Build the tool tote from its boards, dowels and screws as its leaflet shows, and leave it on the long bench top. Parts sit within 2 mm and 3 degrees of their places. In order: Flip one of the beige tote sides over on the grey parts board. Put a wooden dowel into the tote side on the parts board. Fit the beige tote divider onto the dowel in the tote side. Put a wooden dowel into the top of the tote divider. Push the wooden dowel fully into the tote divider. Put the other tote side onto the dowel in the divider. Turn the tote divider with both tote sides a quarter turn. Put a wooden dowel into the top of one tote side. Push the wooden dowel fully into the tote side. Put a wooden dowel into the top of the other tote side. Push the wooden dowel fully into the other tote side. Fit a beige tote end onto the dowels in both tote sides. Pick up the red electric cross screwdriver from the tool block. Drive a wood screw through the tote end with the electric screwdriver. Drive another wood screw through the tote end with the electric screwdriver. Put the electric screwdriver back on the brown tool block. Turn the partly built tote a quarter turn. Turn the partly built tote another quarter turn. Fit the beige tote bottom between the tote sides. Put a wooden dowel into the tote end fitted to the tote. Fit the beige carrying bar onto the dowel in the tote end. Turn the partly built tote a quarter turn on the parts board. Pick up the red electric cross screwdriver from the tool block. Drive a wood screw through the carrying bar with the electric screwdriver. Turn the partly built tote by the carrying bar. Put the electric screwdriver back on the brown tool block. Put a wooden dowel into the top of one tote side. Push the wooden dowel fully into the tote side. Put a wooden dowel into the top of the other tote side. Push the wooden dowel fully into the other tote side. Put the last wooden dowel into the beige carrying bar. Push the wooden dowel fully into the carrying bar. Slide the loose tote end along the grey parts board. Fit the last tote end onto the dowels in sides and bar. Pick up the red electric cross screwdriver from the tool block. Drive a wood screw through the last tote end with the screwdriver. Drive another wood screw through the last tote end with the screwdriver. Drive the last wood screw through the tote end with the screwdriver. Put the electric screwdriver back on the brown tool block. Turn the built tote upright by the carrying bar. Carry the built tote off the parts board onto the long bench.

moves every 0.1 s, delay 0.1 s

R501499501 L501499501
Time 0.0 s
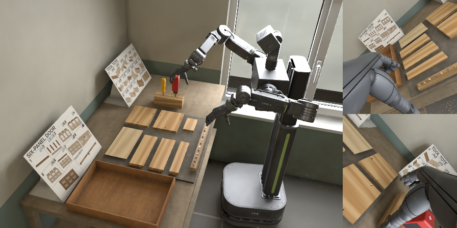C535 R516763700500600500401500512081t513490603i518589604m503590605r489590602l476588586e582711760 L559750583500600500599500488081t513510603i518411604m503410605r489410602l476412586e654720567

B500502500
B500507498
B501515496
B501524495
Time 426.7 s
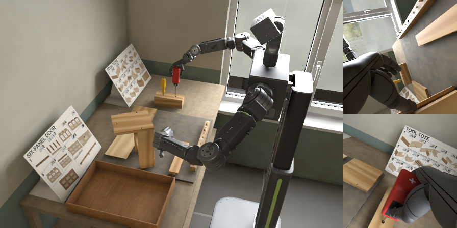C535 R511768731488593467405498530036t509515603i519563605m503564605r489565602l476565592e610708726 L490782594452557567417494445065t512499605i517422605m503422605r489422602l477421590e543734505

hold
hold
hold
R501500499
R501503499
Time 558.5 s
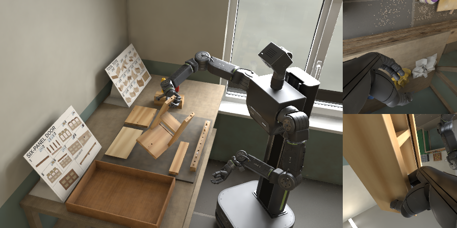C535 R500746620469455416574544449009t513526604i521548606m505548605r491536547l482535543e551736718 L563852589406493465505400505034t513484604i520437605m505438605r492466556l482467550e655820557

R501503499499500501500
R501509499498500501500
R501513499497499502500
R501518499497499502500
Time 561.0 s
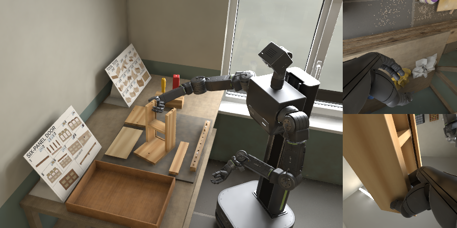C535 R477766636453444432582500443009t512526604i521547606m505548605r491536547l482535543e547770705 L563852589406493465505400505034t513484604i520437605m505438605r492466556l482467550e655820557

hold
hold
R502499499500500500500t507542474i493473484m498479486
Rt502520493i497488495m499490495
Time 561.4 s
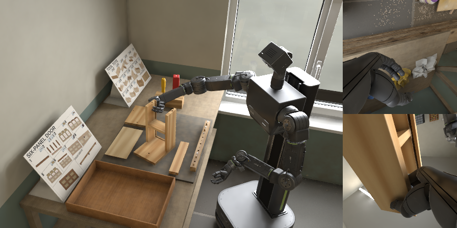C535 R477766636453444432582500443009t512526604i521547606m505548605r491536547l482535543e547770705 L563852589406493465505400505034t513484604i520437605m505438605r492466556l482467550e655820557

Rt500499500i500501500m500501500
hold
Rt500500499i500502500m500502500
Rt500500499i500502500m500502500
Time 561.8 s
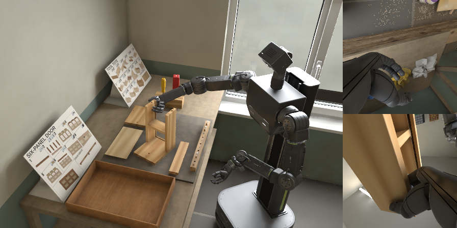C535 R477766636453445432582500443014t513523604i521549606m505549605r491536547l482535543e547770705 L563852589406493465505400505034t513484604i520437605m505438605r492466556l482467550e655820557

Rt500498500i500505500m500504500
Rt500493500i500511499m500509500r500498502l500499501
Rt500490500i499512499m500511500r500498505l500498505
R501499500t500495501r500499504l500499503
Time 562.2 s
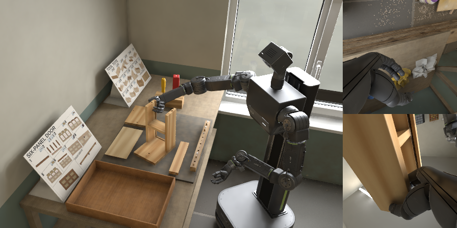C535 R477766636453444432582500443022t512520604i521554606m505554605r491535547l482535543e547770705 L563852589406493465505400505034t513484604i520437605m505438605r492466556l482467550e655820557

Rl501498503
Rt500502500r500500502l501499503
hold
R503500501t500501500r500500502
R505503503r500500502l500500501
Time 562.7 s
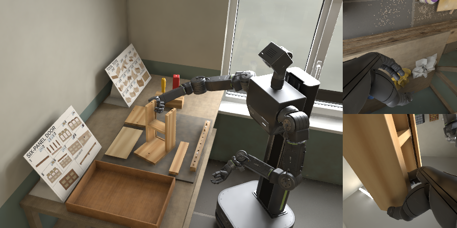C535 R477766636453444432582500443034t513516604i520563605m505562605r491534553l482532548e547770705 L563852589406493465505400505034t513484604i520437605m505438605r492466556l482467550e655820557

R508506507
R511509511r500500502
R513510514l500501501
R513511515501501500500
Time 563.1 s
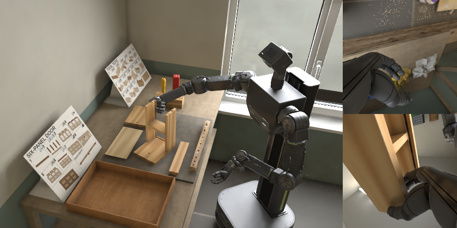C535 R479768638453444432582500443034t513516605i520563605m505562605r492534555l482532549e548771707 L563852589406493465505400505034t513484604i520437605m505438605r492466556l482467550e655820557

R510508511
hold
hold
hold
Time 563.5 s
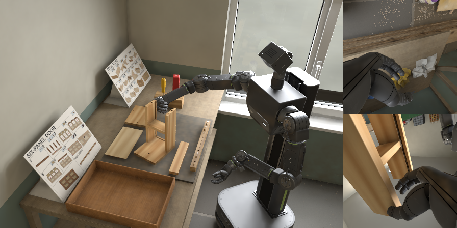C535 R482771643452445432582500442034t513516605i520563605m505562605r492534556l482533550e551771712 L563852589406493465505400505034t513484604i520437605m505438605r492466556l482467550e655820557

hold
hold
R503499500500501498500
R505499500501502495500
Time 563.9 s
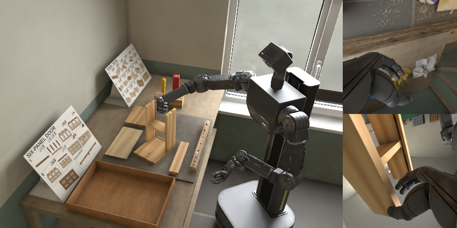C535 R482771643452445432582500442034t513516605i520563605m505562605r492534556l482533550e551771712 L563852589406493465505400505034t513484604i520437605m505438605r492466556l482467550e655820557

R508500500501503491500
R510500501502505487500
R512501501502507483500
R513500501503508481500
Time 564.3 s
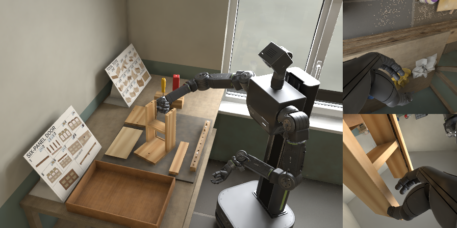C535 R484772643443452433579492439034t513516605i520563605m505562605r492534556l482533550e554770717 L563852589406493465505400505034t513484604i520437605m505438605r492466556l482467550e655820557

R514501501503508480500
R514501501504508479500
R514501501504508479500
R514501500503507479500
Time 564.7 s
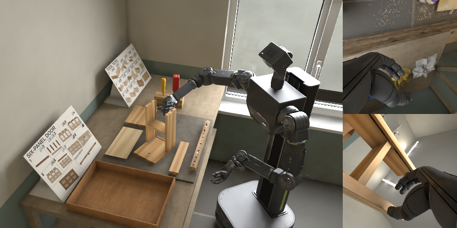C535 R488773644427470439568476430034t513516605i520563605m505562605r492534556l482533550e560767727 L563852589406493465506400505034t513484604i520437605m505438605r492466556l482467550e655820557

R513501501503507480500
R513501500503508480500
R513500501503508480500
R513500500503508479500
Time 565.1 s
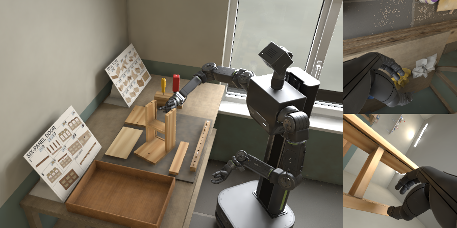C535 R491774644416492446553463424034t513516605i520563605m505562605r492534556l482533550e566763734 L563852589406493465505400505034t513484604i520437605m505438605r492466556l482467550e655820557

R513500500503508479500
R512501500503508479500
R512501501503508479500
R511500501503508480500
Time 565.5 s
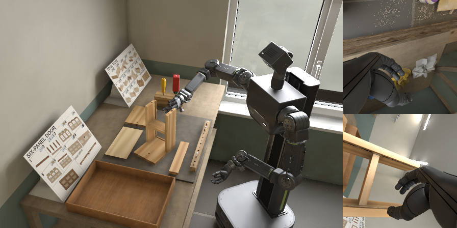C535 R495775645412515454535455418034t513516605i520563605m505562605r492534556l482533550e571759738 L563852589406493465506400505034t513484604i520437605m505438605r492466556l482467550e655820557

R511500500503507481500
R511500500503507482500
R511500499503506483500
R511500499503506483500
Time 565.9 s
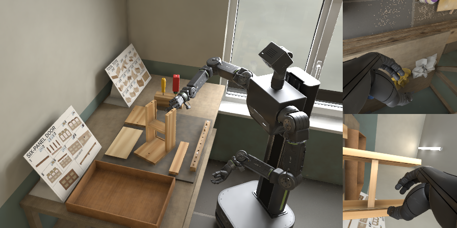C535 R498777645414536463516452414034t513516605i520563605m505562605r492534556l482533550e573756741 L563852589406493465505400505034t513484604i520437605m505438605r492466556l482467550e655820557

R510500499502506482500
R509500500503508481500
R509501501503508480500
R511502501504508479500
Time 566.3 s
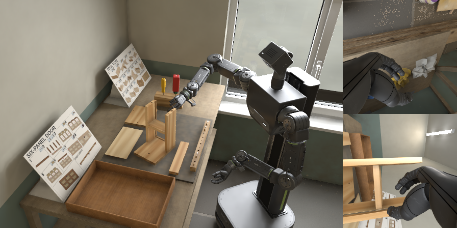C535 R501777645420552470502452412034t513516605i520563605m505562605r492534556l482533550e573751741 L563852589406493465505400505034t513484604i520437605m505438605r492466556l482467550e655820557

R511502501504508478500
R511502500504508478500
R511502500503508478500
R511502500503508479500
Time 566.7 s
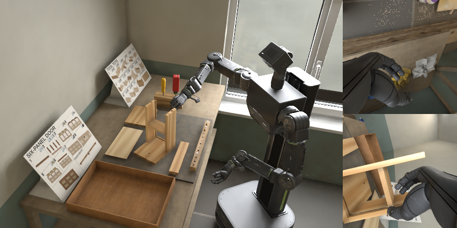C535 R505779646435574481479459411034t513516605i520563605m505562605r492534556l482533550e573748741 L563852589406493465505400505034t513484604i520437605m505438605r492466556l482467550e655820557

R511502500503508479500
R510502500503508479500
R510502500503508479500
R509502500503508479500
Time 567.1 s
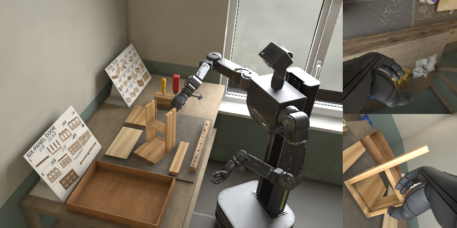C535 R508780647455588488461469413034t513516605i520563605m505562605r492534556l482533550e570746739 L563852589406493465505400505034t513484604i520437605m505438605r492466556l482467550e655820557

R509502500504508479500
R509502500504509479500
R509502500504508479500
R509502500503508481500
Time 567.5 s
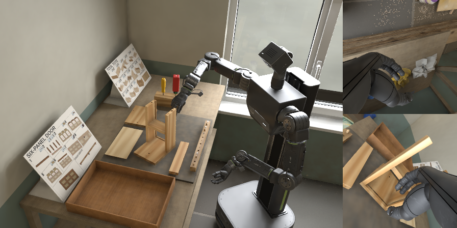C535 R512782647477597495447484417034t513516605i520563605m505562605r492534556l482533550e566745737 L563852589406493465505400505034t513484604i520437605m505438605r492466556l482467550e655820557

R508501500502507483500
R506500500502506487500
R505500500502504491500
R503500500501502495500
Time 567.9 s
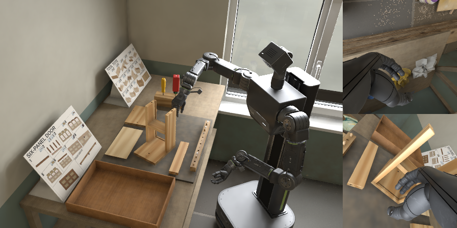C535 R515782648495600499439496421034t513516605i520563605m505562605r492534556l482533550e563744734 L563852589406493465505400505034t513484604i520437605m505438605r492466556l482467550e655820557

hold
hold
hold
L500499497
L493496478495497502500
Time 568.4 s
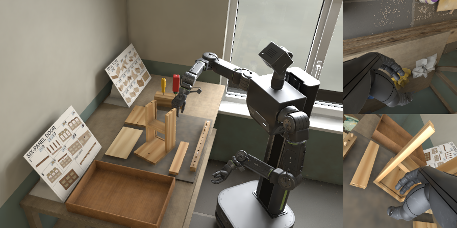C535 R515783648500600500438499422034t513516605i520563605m505562605r492534556l482533550e563744733 L563852589406493465505400505034t513484604i520437605m505438605r492466556l482467550e655820557

L477484434486492507500
L458459372472483514500e484483456
L448416311459475521500e478469435
L457363271449466527500e477454423
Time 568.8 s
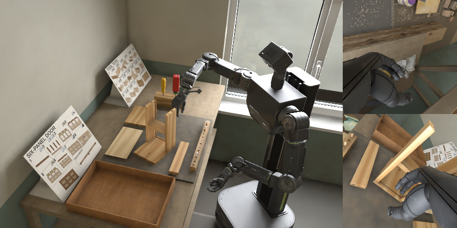C535 R515783648500600499438499422034t513516605i520563605m505562605r492534556l482533550e563744733 L556847570410482460511402519034t513484604i520437605m505438605r492466556l482467550e652817550

L485310261444460531500e480439418
Re500496500 L523276284445458533500e488430425
L558272329451459531500e496430438
L575303383461465527500e503439455
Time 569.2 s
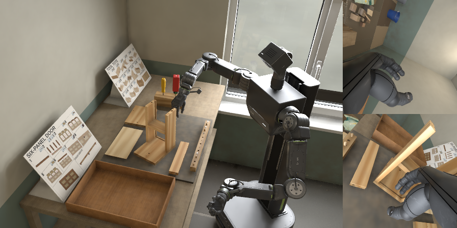C535 R515783647500600500438500422034t513516605i520563605m505562605r492534556l482533550e563744733 L549780485451423459516446583034t513484604i520437605m505438605r492466556l482467550e646799523

L567360432474475519500e504457472
L542423468486486511500
hold
hold
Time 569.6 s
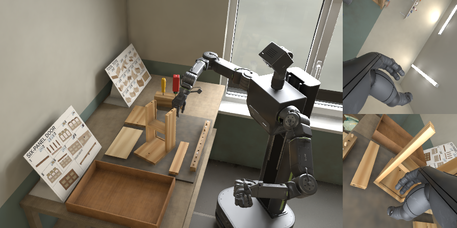C535 R515783648499600500438499422034t513516605i520563605m505562605r492534556l482533550e563743734 L570734461479405476500475597034t513484604i520437605m505438605r492466556l482467550e647782510

hold
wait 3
L501499501
L501499502
hold
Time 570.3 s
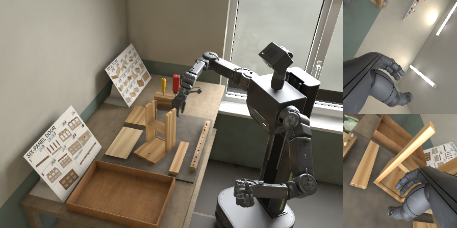C535 R515783648500600500438499422034t513516605i520563605m505562605r492534556l482533550e563743734 L570734461480405476499475597034t513484604i520437605m505438605r492466556l482467550e647781510

hold
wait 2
L501496501500500502500
L504483502500500507500
L509463504500500515500
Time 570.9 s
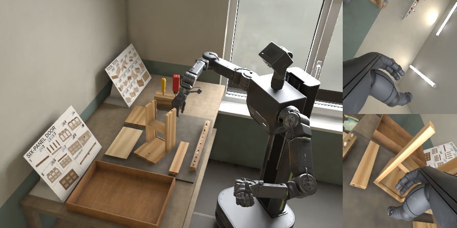C535 R515783648500600500438499422034t513516605i520563605m505562605r492534556l482533550e563743734 L570734461480405476499475597034t513484604i520437605m505438605r492466556l482467550e647781510

L517440506500500524500e471498502
L529421508501501534500e459496505
L544407510502502544500e448490507
L563401511502503552500e439480509
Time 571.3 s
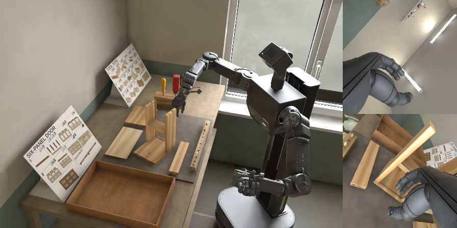C535 R515783648500600500438499422034t513516605i520563605m505562605r492534556l482533550e563743734 L574720462498403475504475597034t513484604i520437605m505438605r492466556l482467550e639781511

L581404512503504558500e432469513
L596416512505506563500e429457517
L605436510507508566500e429443522
L605459508508510567500e433432528
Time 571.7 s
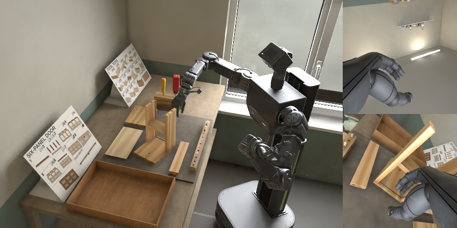C535 R515783648500600500438499422034t513516605i520563605m505562605r492534556l482533550e563743734 L602685466560426469524481595034t513484604i520437605m505438605r492466556l482467550e617772515

L596482505509513566500e441425534
L579500503510516563500e451417540
L559513502510518559500e463415544
L537520502510519553500e474418547
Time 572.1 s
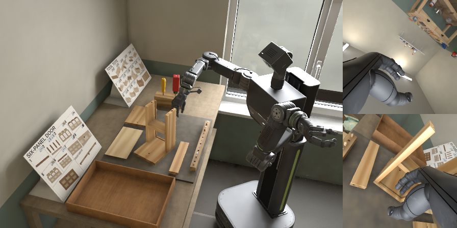C535 R515783648500600500438499422034t513516605i520563605m505562605r492534556l482533550e563743734 L636677467588491453547499588034t513484604i520437605m505438605r492466556l482467550e597747525

L518520503509519547500e485425547
L504517504507519540500e493434545
L495513506506517532500e499445541
L491508507504515524500e502457534
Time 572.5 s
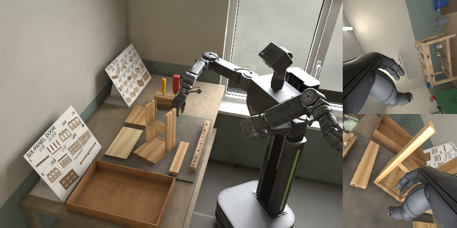C535 R515783648500600500438499422034t513516605i520563605m505562605r492534556l482533550e563743734 L644685467565544438560521577034t513484604i520437605m505438605r492466556l482467550e590721541

L491505506503511517500e503470526
L494502504502507510500e503482516
L498501501501503505500
hold
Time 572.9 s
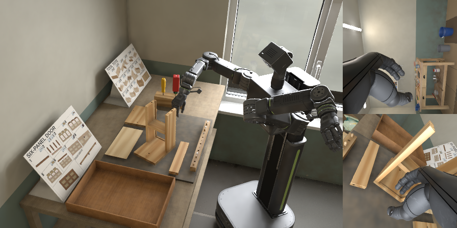C535 R515783648500600500438499422034t513516605i520563605m505562605r492534556l482533550e563743733 L641688469544558432565532569034t513484604i520437605m505438605r492466556l482467550e591709551

hold
hold
hold
hold
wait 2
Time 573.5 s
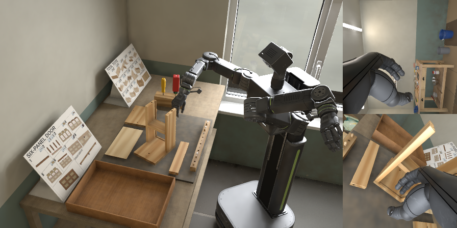C535 R515783648500600500438499422034t513516605i520563605m505562605r492534556l482533550e563743734 L640688469542560432565533568034t513484604i520437605m505438605r492466556l482467550e591708551

L502500499
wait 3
L503500500
L510506498501499502500e502497499
L526520493504497505500e508490496
L545542487508494510500e517481493
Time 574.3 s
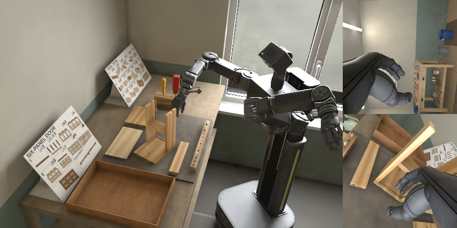C535 R515783648500600500438499422034t513516605i520563605m505562605r492534556l482533550e563743734 L641689468541560432565533569034t513484604i520437605m505438605r492466556l482467550e592708551

L561569484514491514500e527472490
L564598486520491517500e537465488
L552623495525493519500e546461487
L528640507530498520500e552461488
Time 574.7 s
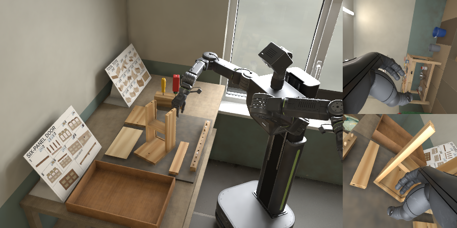C535 R515783648500600500438499422034t513516605i520563605m505562605r492534556l482533550e563743734 L658709464537574444554532578034t513484604i520437605m505438605r492466556l482467550e600699548

L496643523532504519500e557464490
L466632536532510518500e558468492
L444610547529516516500e555474495
L435582550525519513500e549480496
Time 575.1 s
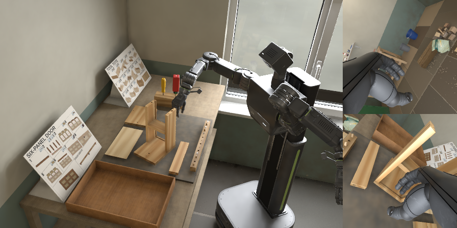C535 R515783648500600500438499422034t513516605i520563605m505562605r492534556l482533550e563743733 L661758470518595475550514586034t513484604i520437605m505438605r492466556l482467550e618686543

L439556547519519510500e541486498
L453533537513516508500e530491499
L472516523507510505500e519495499
L488506510
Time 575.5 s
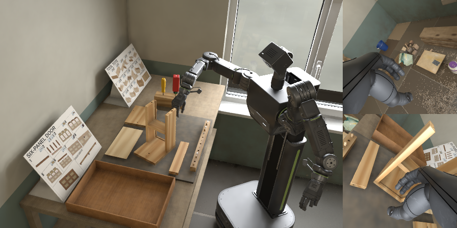C535 R515783648500600500438499422034t513516605i520563605m505562605r492534556l482533550e563743733 L640782487502600497566500575034t513484604i520437605m505438605r492466556l482467550e633681542

hold
L501500500
hold
hold
